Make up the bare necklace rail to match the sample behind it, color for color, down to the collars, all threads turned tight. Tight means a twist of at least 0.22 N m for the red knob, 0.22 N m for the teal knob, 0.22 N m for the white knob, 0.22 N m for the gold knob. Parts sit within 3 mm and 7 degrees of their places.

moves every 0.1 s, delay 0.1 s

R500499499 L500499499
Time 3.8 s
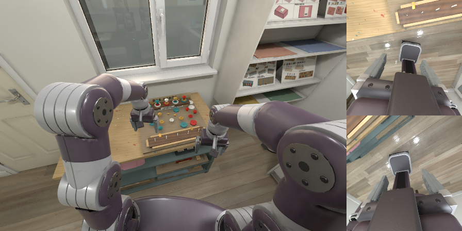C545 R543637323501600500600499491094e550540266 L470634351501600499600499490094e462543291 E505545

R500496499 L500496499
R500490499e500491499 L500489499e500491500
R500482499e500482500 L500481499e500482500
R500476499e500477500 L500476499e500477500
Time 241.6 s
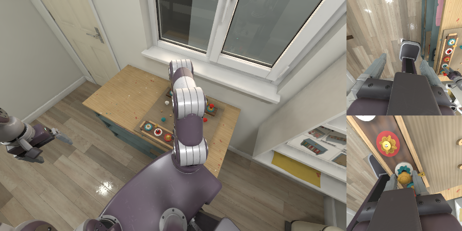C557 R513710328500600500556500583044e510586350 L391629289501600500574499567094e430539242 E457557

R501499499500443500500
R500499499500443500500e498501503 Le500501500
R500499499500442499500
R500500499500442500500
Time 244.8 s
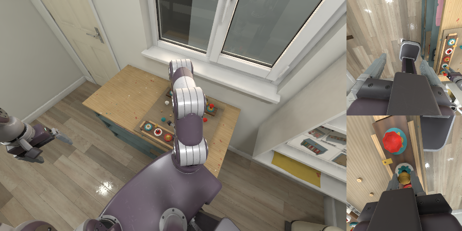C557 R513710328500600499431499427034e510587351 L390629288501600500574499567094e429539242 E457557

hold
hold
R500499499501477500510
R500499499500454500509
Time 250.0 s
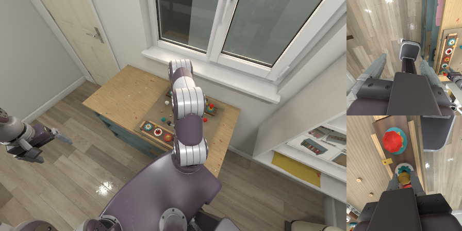C557 R513710328500600499431500428034e510587351 L390629288501600500574499567094e429539242 E457557

hold
hold
R500499499501477500510
R500499499501454500509
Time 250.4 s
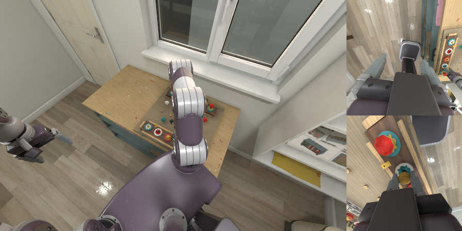C557 R513710328500600500430500429034e510587351 L391629289501600500574499567094e430539242 E457557

R500499499500443500500
R501499499500443500500
R501499499500443500500
R500499499500442500500
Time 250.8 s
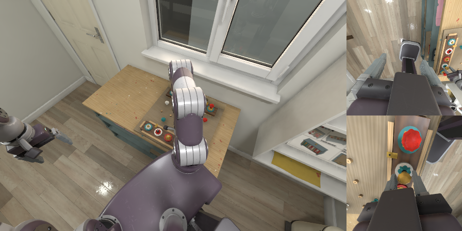C557 R513710328500600500504500400043e510587351 L391629289501600500574499567094e430539242 E457557

R500499499500443500500
R500499499500443500500
R501499499500442499500
R501499499500443499500
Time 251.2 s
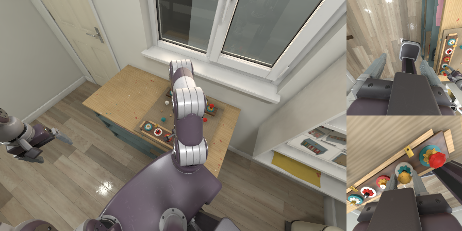C557 R513710329500600500577500436043e510587351 L391629289501600500574499567094e430539242 E457557

R500499499500443500500
R500500499499443500500
R500500499499442500500
R500499499500442500500
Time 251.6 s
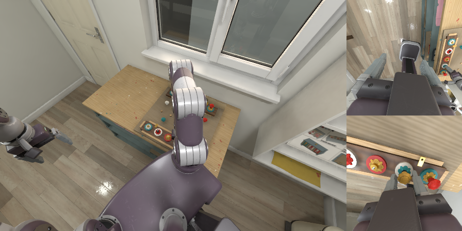C557 R513710329500600500599500514043e510587351 L391629289501600500574499567094e430539242 E457557

R501499499500443500500e499501503 Le500501500
R501499499500443499500
R500499499500443500500
R500499499500443500500
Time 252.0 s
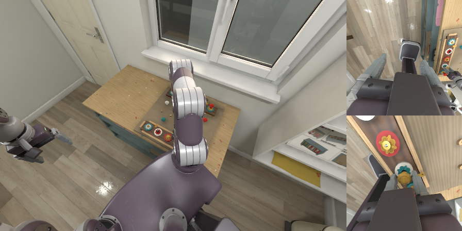C557 R513710329500600500556500583043e510587351 L391629289501600500574499567094e430539242 E457557

R500499498500443500500
R500499499500443500500
R501499499500442500500
R501499499500442500500
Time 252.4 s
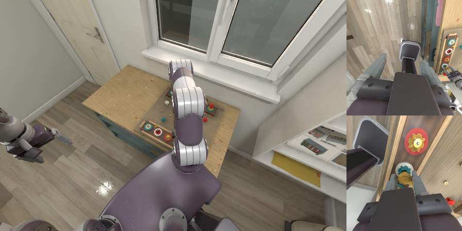C557 R513710329500600500476500597043e510587351 L391629289501600500574499567094e430539242 E457557

R500499499500443500500
R500500499500450500487
R500500499501488500500
R500499499501531500500
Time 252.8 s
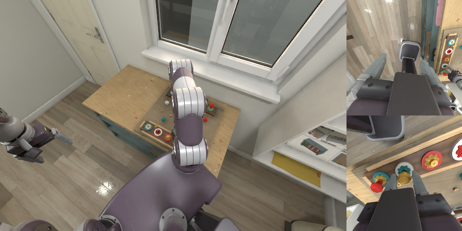C557 R513710328500600500418500557034e510587351 L391629289501600500574499567094e430539242 E457557

R500499499501554500500
R500499499500558500494
R500499499500558500500
R500499499501558500500
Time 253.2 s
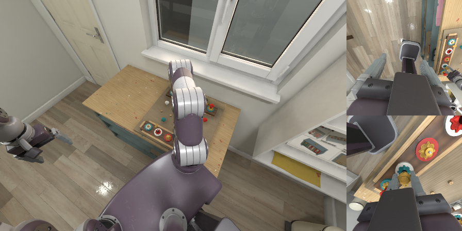C557 R513710328500600500467500595034e510587351 L391629289501600500574499567094e430539242 E457557

R500499499501557500500e500501503 Le500501500
R500499499501558500500
R500499499501557500500
R500499499501558500500
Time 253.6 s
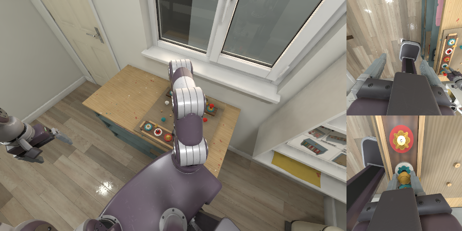C557 R513710328500600500548500587034e510587351 L390629289501600500574499567094e430539242 E457557

R500499499501558500500
R500499499501558500500
R500499499500558500500
R500499499500557500500
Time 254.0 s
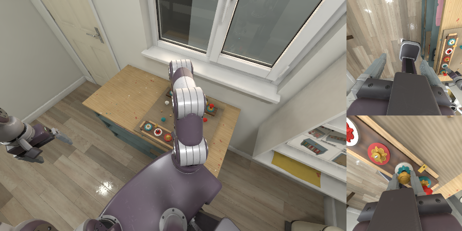C557 R513710328500600500599500512034e510587351 L390629289501600500574499567094e429539242 E457557

R500499499500557500500
R500499499500557500500
R500499499501557500500
R500499499501557500500
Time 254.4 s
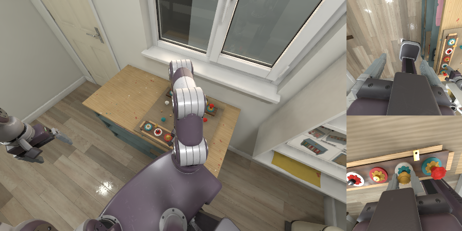C557 R513710329500600500575500434034e510587351 L390629289501600500574499567094e429539242 E457557

R500499499500557500500e499501503 Le500501500
R500499499500557500500
R500499499501557500500
R500499499501558500500
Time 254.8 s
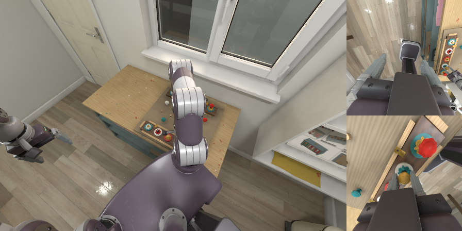C557 R513710328500600500503500400034e510587351 L390629289501600500574499567094e429539242 E457557

R500499499501558500500
R500499499501553500500
R500499499501535500500
hold
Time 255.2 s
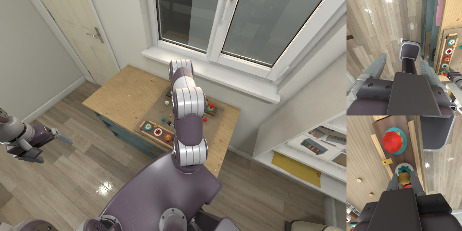C557 R513710328500600500437500423034e510587351 L390629289501600500574499567094e429539242 E457557

hold
hold
R500499499500478499510
R500499499500454499509
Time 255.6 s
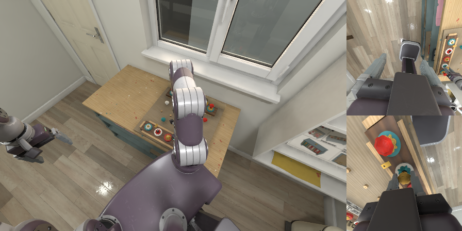C557 R513710328500600500430500428039e510587351 L391629289501600500574499567094e429539242 E457557

R500499499500443500500
R500499499500442500500
R501500499500443500500
R501500499500443500500
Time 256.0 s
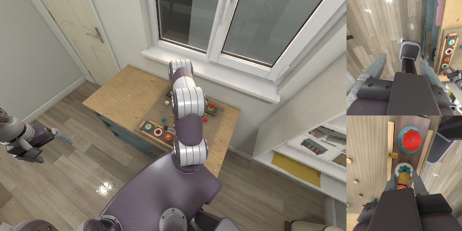C557 R513710328500600500503500400043e510587351 L391629289501600500574499567094e430539242 E457557

R500499499500442500500
R500499499500443500500
R500499499499444500500
R501499499499443499500
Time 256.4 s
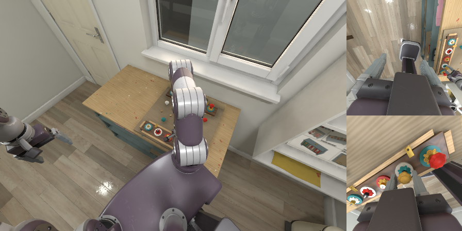C557 R513710328500600500577500436043e510587351 L391629289501600500574499567094e430539242 E457557

R501499499500443500500
R500499499500451500487
R500499499500489500500e498501503 Le500501500
R500500499500531500500
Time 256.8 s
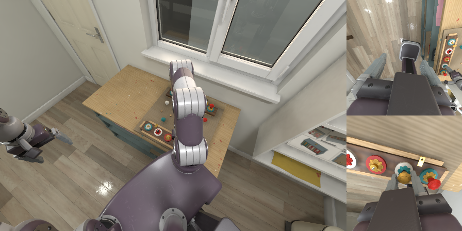C557 R513710328500600500600500503034e510587351 L391629289501600500574499567094e430539242 E457557

R500500499500553500500
R500500499500555500494
R500499499501536500500
R500499499501514500500
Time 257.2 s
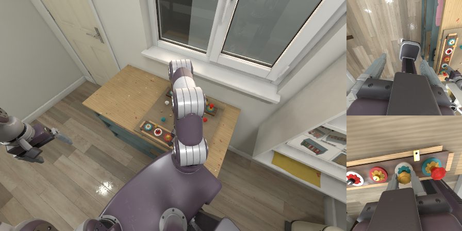C557 R513710328500600500580500439035e510587351 L390629289501600500574499567094e429539242 E457557

R500499499500503500500
hold
hold
R500499499500522500500
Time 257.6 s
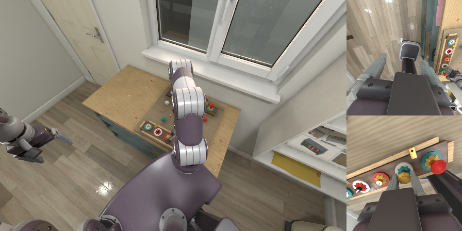C557 R513710328500600500576500435034e510587351 L391629289501600500574499567094e429539242 E457557

R500499499500541500500
R500499499500534500500
hold
hold
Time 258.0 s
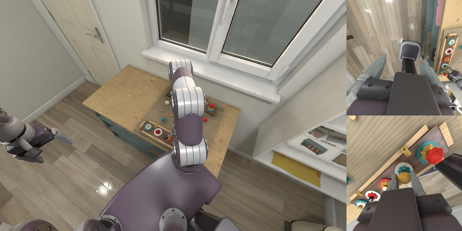C557 R513710328500600500546500411034e510587351 L391629289501600500574499567094e430539242 E457557

hold
R501499499501523500500
R501499499501542500500
R500500499500533500500
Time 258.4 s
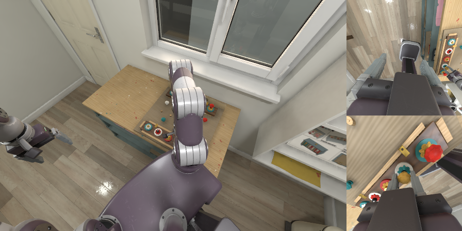C557 R513710328500600500526500403034e510587351 L391629289501600500574499567094e430539242 E457557

R500500499500513500500
hold
hold
R500500499500501500512
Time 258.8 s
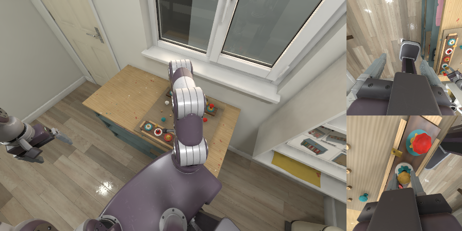C557 R513710329500600500507500400034e510587351 L391629289501600500574499567094e430539242 E457557

hold
R501499499
hold
R500492499
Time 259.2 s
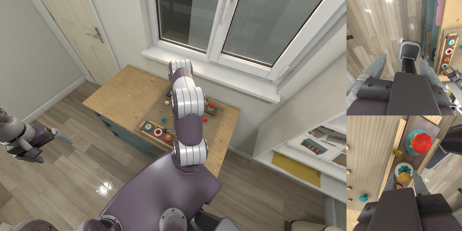C557 R513710328500600500506500400046e510587351 L391629289501600500574499567094e430539242 E457557

R500481499
R498471507500497500500
R494467521500492500500
R490473536500488500500
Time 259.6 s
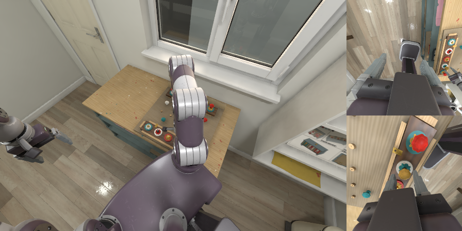C557 R512702331500600500509500400046e509574346 L391629288501600500574499567094e430539242 E457557

R488486546500486501500
R487495552500485501500
R487499554500485500500
R486499555500485500500e493505513 Le500501500
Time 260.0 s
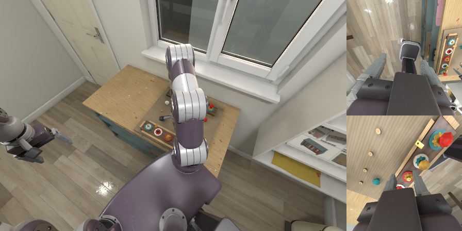C557 R507697351500600500529500404046e507570346 L391629289501600500574499567094e430539242 E457557

R487499554501485500500e494507514
R486499553501485501500e495511513
R486499553501485501500
R486498553501485500500
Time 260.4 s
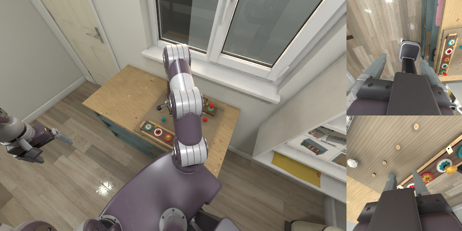C557 R502697374500600499550500413046e505574351 L391629288501600500574499567094e430539242 E457557

R487498553501485500500
R487499553501485500500
R487499552501485501500
R486502553501485501500
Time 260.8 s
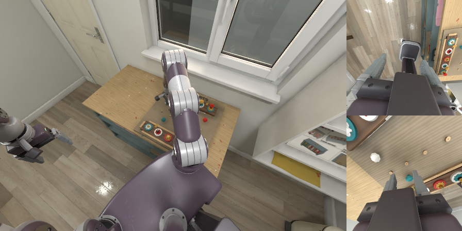C557 R497697396501600499567499426046e503584357 L391629288501600500574499567094e430539241 E457557

R487508552501485501500
R489519542501485500500
R494532524501486500500
R497535511502489500500
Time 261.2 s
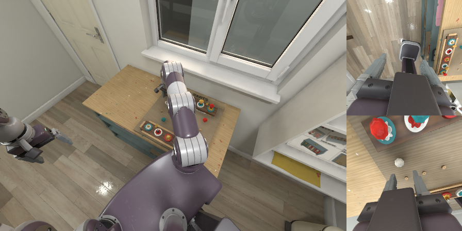C557 R492701414500600499580499440046e502600362 L391629288501600500574499567094e430539241 E457557

R499528503502492501500
R500516499
R501507498501499500500
hold
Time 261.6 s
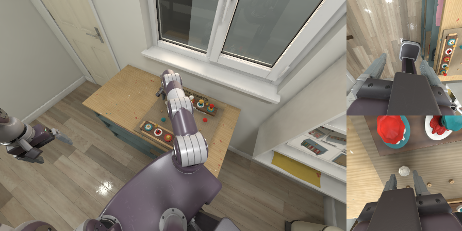C557 R492713417500600499587500451046e502614363 L391629288501600500574499567094e430539241 E457557

hold
hold
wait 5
R500498498
hold
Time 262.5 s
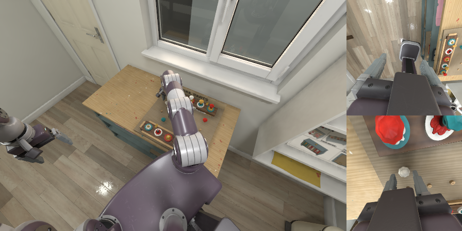C557 R492713418500600500587500451046e502614363 L391629288501600500574499567094e430539241 E457557

hold
hold
R500508499
R501518500
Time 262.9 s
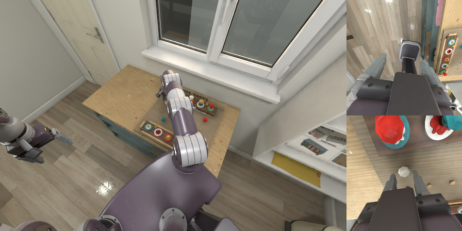C557 R492715418500600500587500451046e502615363 L391629288501600500574499567094e430539241 E457557

R501520499
R500514499
R500507499
hold
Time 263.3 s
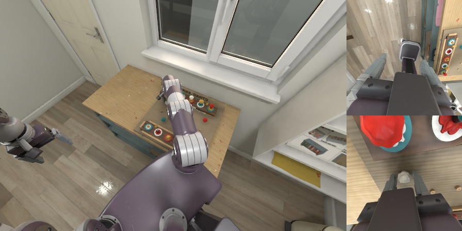C557 R492721418500600500587500451046e502623362 L391629288501600500574499567094e430539241 E457557

hold
R500499498
R500499498500500500482
hold
hold
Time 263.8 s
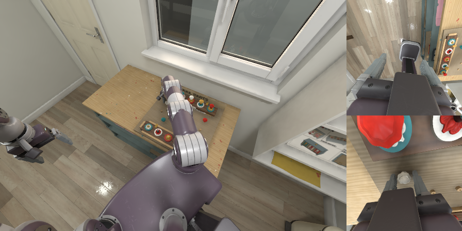C557 R492721418500600500587500451034e502623362 L391629288501600500574499567094e430539241 E457557

hold
R500497498501500500492
R500487496
R501476492
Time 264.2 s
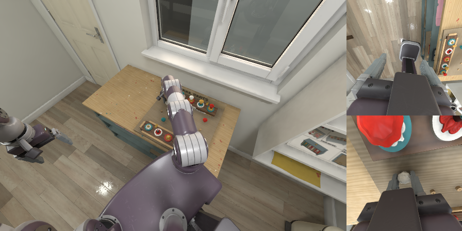C557 R492720417500600501587500451034e502619363 L391629288501600500574500567094e430539241 E457557

R503468479
R505468464
R507474452
R508483446
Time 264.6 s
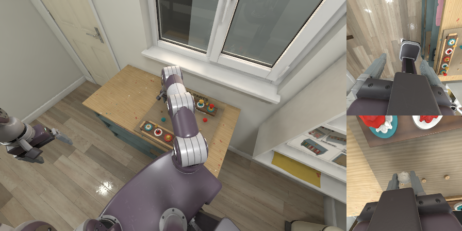C557 R494708405500600502587501451034e502596360 L391629288501600500574500567094e430539241 E457557

R508491445
R507495445
R507498445
R508499445
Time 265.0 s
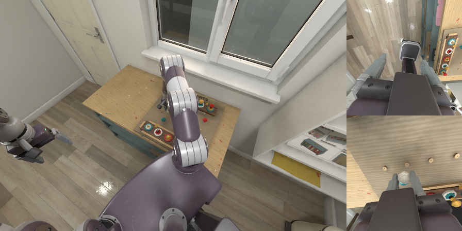C557 R496706382500600501587501451034e502584355 L391629288501600500574500567094e430539241 E457557

R509499444
R508499444499500499500e497488493 Le500501500
R507499449e495492496 Le500502500
R506499454e496495498 Le500501500
